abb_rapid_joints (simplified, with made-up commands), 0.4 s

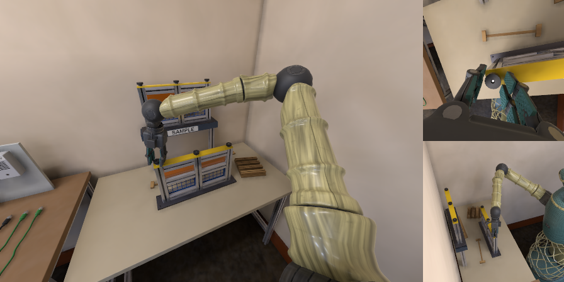R joints 129 38 59 110 116 68 -85, 697 -99 285, 9 13 -99, -56 -81 -15, 40. Torso joints 556. Base. Head -31 30. Camera 128 -48 679, 74 -44 -50, -51 -86 0
MoveAbsJ [129.0,38.4,59.2,110.1,116.0,68.0,-84.9], v10, fine, tool0;
g_MoveTo 39.7;
Set_torso [555.6];
Set_base [0.0,0.0,0.0];
Set_head [-30.9,30.0];

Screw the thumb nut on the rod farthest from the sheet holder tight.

MoveAbsJ [129.0,34.2,58.3,106.6,118.7,74.6,-85.8], v50, fine, tool0;
